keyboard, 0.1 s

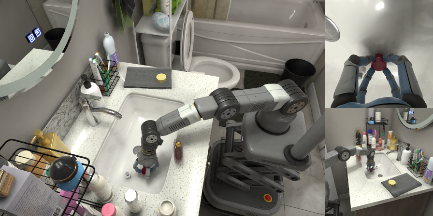R -97 866 361, -15 96 -22, 19 -19 -96, 30, tips 0 -21 122, 21 0 122, 0 22 122, -22 0 122. Camera 898, -2 78 63, 100 3 0

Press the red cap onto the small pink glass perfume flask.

> x15 index 0 0 1 middle 0 0 1
